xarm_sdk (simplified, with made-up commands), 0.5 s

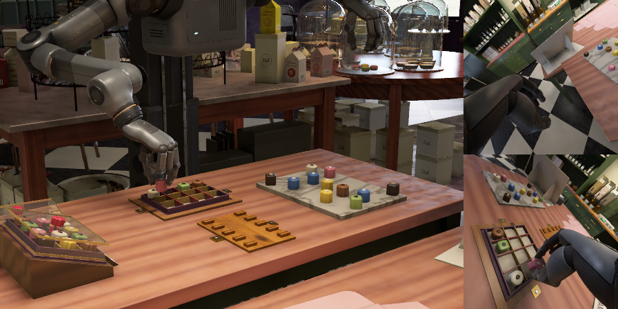R 419 -460 64, 1 1 -100, 93 36 2, 9, tips 16 28 123, 25 62 125, 6 45 65, -13 42 58. L 451 244 291, 0 0 -100, -100 0 0, 32, tips 17 -23 124, 26 -71 125, 6 -71 124, -15 -72 121. Camera 1509 -1359 506, -67 69 -27, 72 70 -1
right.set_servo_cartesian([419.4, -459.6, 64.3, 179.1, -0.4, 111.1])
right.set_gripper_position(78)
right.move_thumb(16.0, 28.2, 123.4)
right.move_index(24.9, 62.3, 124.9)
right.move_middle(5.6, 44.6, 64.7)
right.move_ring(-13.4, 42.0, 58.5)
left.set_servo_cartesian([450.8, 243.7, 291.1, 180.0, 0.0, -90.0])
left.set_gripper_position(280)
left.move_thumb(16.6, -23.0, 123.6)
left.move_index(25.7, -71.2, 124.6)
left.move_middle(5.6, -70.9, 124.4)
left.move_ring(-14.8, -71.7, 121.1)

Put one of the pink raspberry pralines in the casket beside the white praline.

right.set_servo_cartesian([421.5, -459.9, 56.9, 179.3, -0.3, 111.0])
right.set_gripper_position(0)
right.move_thumb(17.4, 33.7, 122.1)
right.move_index(24.0, 56.4, 123.2)
right.move_middle(5.6, 44.6, 64.6)
right.move_ring(-13.2, 41.2, 59.1)
left.set_servo_cartesian([450.9, 244.0, 291.0, 180.0, 0.0, -90.0])
left.move_thumb(16.7, -22.7, 123.6)
left.move_index(25.7, -71.4, 124.6)
left.move_middle(5.6, -70.8, 124.4)
left.move_ring(-15.1, -71.2, 121.1)
